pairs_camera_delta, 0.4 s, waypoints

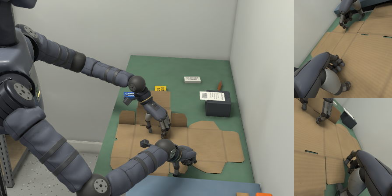R 136 266 1484, 17 80 57, 55 -56 62, 37, tips 14 11 112, 15 82 113, 7 43 75, -10 40 66, -22 39 60. L 37 145 1668, -1 86 51, -85 -28 45, 43, tips 15 -22 124, 21 -84 126, 4 -76 126, -12 -76 122, -28 -78 110. Base. Camera 1785, 2 -86 -50

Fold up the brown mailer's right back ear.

R: position x=+2 y=-14 z=+2 rotation rx=-0.2 ry=-0.2 rz=+0.3 grip=-1 thumb thumb_x=+1 thumb_y=+1 thumb_z=+0 index index_x=+0 index_y=+0 index_z=+0 middle middle_x=+0 middle_y=+0 middle_z=+0 ring ring_x=+0 ring_y=+0 ring_z=+0 little little_x=+1 little_y=+0 little_z=+0 | L: position x=-5 y=+13 z=+13 rotation rx=+0.1 ry=-0.4 rz=+0.8 grip=-27 thumb thumb_x=+2 thumb_y=-19 thumb_z=-5 index index_x=-1 index_y=+12 index_z=-1 middle middle_x=+0 middle_y=+7 middle_z=-1 ring ring_x=+0 ring_y=-1 ring_z=+0 little little_x=+0 little_y=+1 little_z=+0 | base forward=+0 left=+0 turn_left=+0.1
